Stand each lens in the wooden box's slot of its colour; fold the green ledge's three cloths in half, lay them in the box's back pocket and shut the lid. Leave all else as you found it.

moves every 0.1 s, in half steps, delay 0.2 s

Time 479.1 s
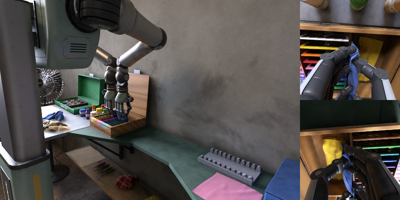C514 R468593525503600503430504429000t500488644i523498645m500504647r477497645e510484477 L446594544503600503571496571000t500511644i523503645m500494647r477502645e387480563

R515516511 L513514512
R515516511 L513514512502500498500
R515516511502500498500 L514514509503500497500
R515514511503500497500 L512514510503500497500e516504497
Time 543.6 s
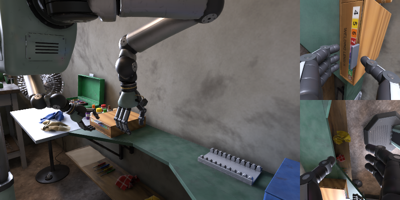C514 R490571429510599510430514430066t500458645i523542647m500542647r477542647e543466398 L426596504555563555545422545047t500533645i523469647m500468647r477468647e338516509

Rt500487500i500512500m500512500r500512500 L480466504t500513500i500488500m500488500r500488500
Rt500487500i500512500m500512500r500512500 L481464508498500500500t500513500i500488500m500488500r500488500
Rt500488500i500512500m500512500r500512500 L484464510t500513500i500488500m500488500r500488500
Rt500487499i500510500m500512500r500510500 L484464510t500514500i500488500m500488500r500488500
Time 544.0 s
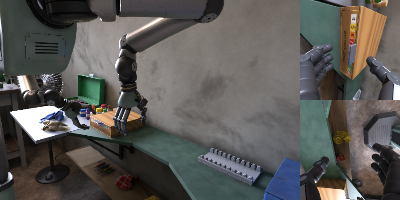C514 R490571429510599510430514430095t500444646i523556647m500556647r477556647e543466398 L420590503555563555545422545074t500546645i523455647m500455647r477455647e331512507

Rt500488499i500507500m500510499r500511499 L482466510500500500500t500513500i500488500m500488500r500488500
Ri500507500m500507500r500507500 L480466512t500511500i500488499m500488499r500488499
Rm500503500 L481468514498500500500t500512500i500488500m500490500r500490500
L479470517t500509500i500489499m500493500r500493500
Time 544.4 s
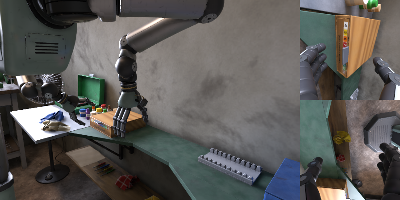C514 R490571429510599510430514430124t500429645i523569647m500571647r477570647e543466398 L417583506554564554545423545103t500561645i523440647m500440647r477440647e324504508

L477472519i500493500m500493500r500494500
L479472519498500502500t500504500r500495500
L479470519t500504500
L477472519
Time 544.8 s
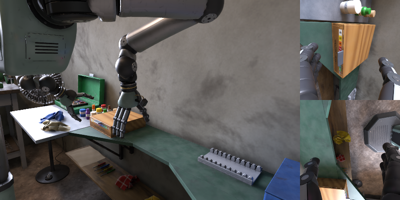C514 R490571429510599510430514430126t500425645i523574647m500574647r477574647e543466398 L412576510554565554545424546125t500572645i523427646m500429647r477429647e317494507

L477472519
L477474519498500502500
L483476516
L486480511
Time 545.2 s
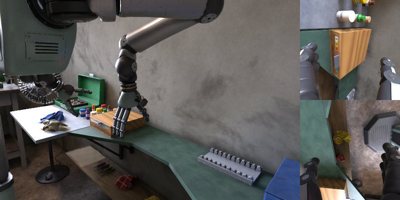C514 R490571429510599510430514430126t500424645i523574647m500574647r477574647e543466398 L407570515553566553546425547126t500576645i523426647m500426647r477426647e309483503

L490486508
L493490506
L496494501
hold
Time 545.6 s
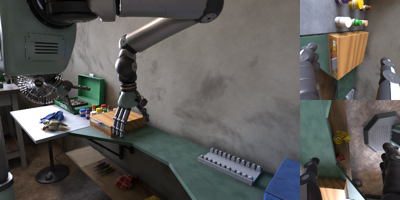C514 R490571429510599510430514430126t500424645i523574647m500574647r477574647e543466398 L404567518552567553547425547126t500576645i523426647m500426647r477426647e304475498

L500498498500500500500
hold
hold
L501498496
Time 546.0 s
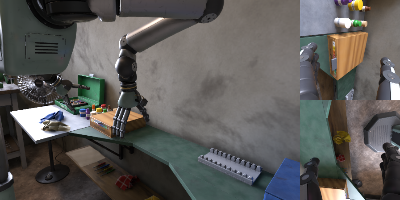C514 R490571429510599510430514430126t500424645i523574647m500574647r477574647e543466398 L403566519553567553547425548126t500576645i523426647m500426647r477426647e303474498

hold
hold
hold
hold
hold
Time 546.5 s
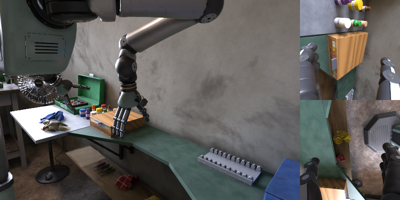C514 R490571429510599510430514430126t500424645i523574647m500574647r477574647e543466398 L403566519553567553547425548126t500576645i523426647m500426647r477426647e303474498

hold
hold
hold
hold
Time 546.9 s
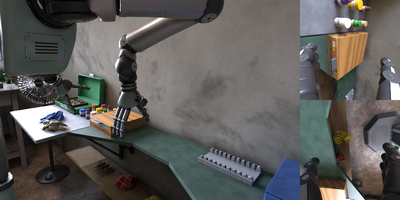C514 R490571429510599510430514430126t500424645i523574647m500574647r477574647e543466398 L403566519553567553547425548126t500576645i523426647m500426647r477426647e303474498

hold
hold
hold
hold
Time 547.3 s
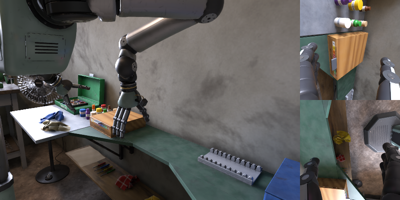C514 R490571429510599510430514430126t500424645i523574647m500574647r477574647e543466398 L403566519553567553547425548126t500576645i523426647m500426647r477426647e303474498

done
